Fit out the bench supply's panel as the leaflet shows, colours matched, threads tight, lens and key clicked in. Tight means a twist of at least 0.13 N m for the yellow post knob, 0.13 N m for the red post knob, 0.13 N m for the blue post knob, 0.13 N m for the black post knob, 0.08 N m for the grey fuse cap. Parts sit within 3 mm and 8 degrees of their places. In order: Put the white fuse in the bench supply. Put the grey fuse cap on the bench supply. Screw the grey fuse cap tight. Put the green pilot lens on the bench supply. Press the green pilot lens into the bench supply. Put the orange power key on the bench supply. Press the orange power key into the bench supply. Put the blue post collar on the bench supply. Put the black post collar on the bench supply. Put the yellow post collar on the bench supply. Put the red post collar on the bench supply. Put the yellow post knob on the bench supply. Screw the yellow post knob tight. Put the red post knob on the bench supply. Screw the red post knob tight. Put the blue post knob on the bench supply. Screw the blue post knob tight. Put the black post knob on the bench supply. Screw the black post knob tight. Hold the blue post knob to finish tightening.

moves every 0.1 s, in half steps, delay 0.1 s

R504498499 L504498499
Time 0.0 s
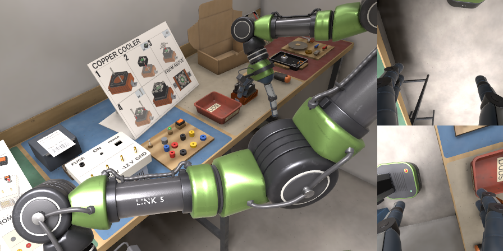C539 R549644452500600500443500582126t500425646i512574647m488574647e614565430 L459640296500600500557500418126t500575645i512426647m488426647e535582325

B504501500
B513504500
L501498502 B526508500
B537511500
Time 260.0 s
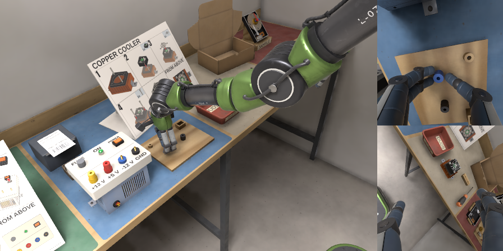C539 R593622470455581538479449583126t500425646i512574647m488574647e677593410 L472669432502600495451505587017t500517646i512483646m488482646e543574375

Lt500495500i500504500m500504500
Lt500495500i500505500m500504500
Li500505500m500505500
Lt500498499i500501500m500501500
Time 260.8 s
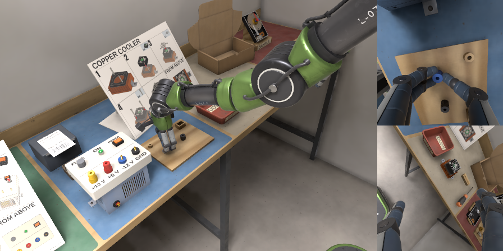C539 R593622470455581538479449583126t500425646i512574647m488574647e677593410 L472669432502600495451505587007t500511645i512487647m488487646e543574375

L502494499i500510496m500509497
L502484499
L504470499500498500500
L504450499500492500500m500509496
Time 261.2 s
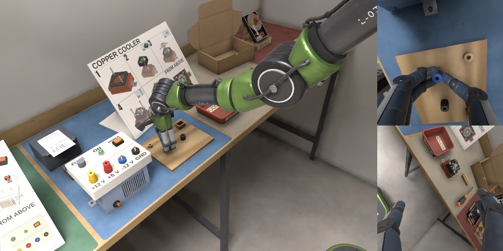C539 R593622470455581538479449583126t500425646i512574647m488574647e677593410 L472668432502600495451505587006t500510645i512487647m488487646e544574375

L501430493500486500500
L496410489500478500500
L488396475500474500500
L475388458500470500500
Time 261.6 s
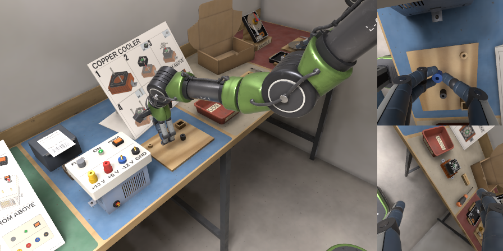C539 R593622470455581538479449583126t500425646i512574647m488574647e677593410 L471657431503600496445505583006t500510645i512487646m488487646e548578372

L460392438500470500500
L449404421500470500500
L439420406498470501500
L432438396498470501500
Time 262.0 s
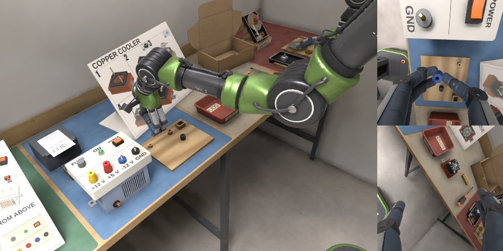C539 R593622470455581538479449583126t500425646i512574647m488574647e677593410 L465641422503600497432504573006t500510645i512488646m488487646e550581367

L429454393498470501500
L430468395500472500500
L436478405500472500500
L447488416500472500500
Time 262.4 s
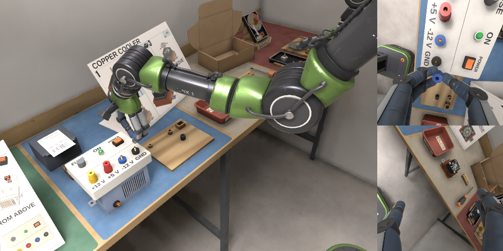C539 R593622470455581538479449583126t500425646i512574647m488574647e677593410 L452634404504600497420505560006t500510645i512488646m488487646e544579362

L461492434500474500500
L473496455498476501500
L485498474498482501500t500490496i500511496
L494500485498488501500
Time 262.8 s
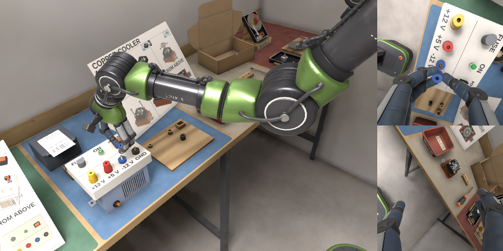C539 R593622470455581538479449583126t500425646i512574647m488574647e677593410 L446634395504600497413505549006t500510645i512488646m488487646e541578360

L500500494
hold
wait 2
L503498501
L503502501
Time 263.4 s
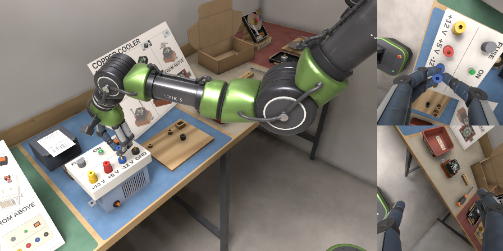C539 R593622470455581538479449583126t500425646i512574647m488574647e677593410 L446634394504600497412505547006t500511645i512488646m488487646e541578360

L500504500
L502508499
L502510499
L502510499
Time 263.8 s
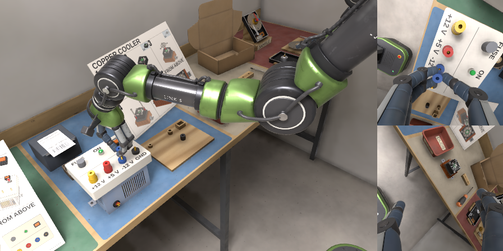C539 R593622470455581538479449583126t500425646i512574647m488574647e677593410 L446635395504600497412505547006t500511645i512488646m488487646e541577360

L504510499
L504508499
L504508499
L503508501
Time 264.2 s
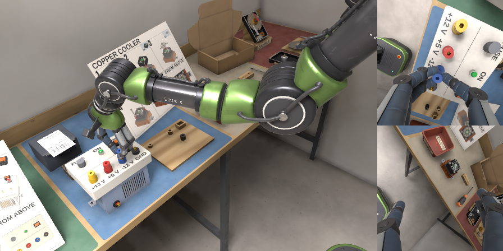C539 R593622470455581538479449583126t500425646i512574647m488574647e677593410 L446637394504600497412505547006t500511645i512488646m488487646e541578360

L503508501
L503510501
L502508499
hold
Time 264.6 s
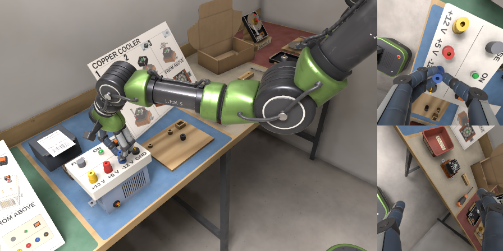C539 R593622470455581538479449583126t500425646i512574647m488574647e677593410 L446639395504600497412505547006t500511645i512488646m488487646e541577360

L504502499
hold
hold
L504498499500512500500
L506498498500528500500
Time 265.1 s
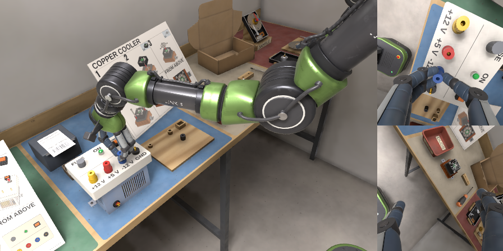C539 R593622470455581538479449583126t500425646i512574647m488574647e677593410 L446639395504600497412505547006t500511645i512488646m488488646e541577360

L508498499500564500500
L508498499499600498500
L508498499499628498500
L508498499502642499500t500488495i500509495m500506498
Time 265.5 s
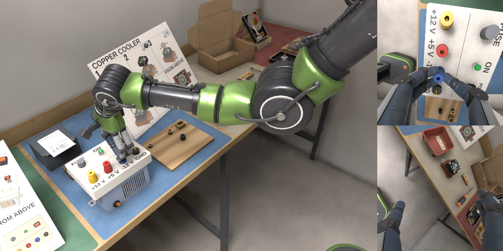C539 R593622470455581538479449583126t500425646i512574647m488574647e677593410 L446639395503600494440507580006t500512645i512489646m488489645e538576359

L508498499502646499500
L508498499504648499500
L507498497502648499500
L507498497504640499500
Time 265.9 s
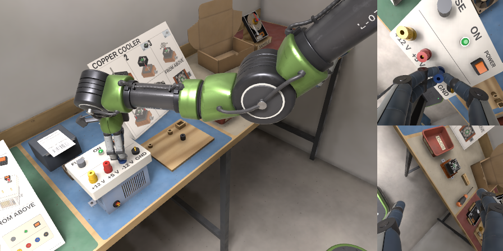C539 R593622470455581538479449583126t500425646i512574647m488574647e677593409 L446639395499600493504507600006t500512645i512489645m488489645e531570359

L507496497504604499500
hold
L505496496501526497500
hold
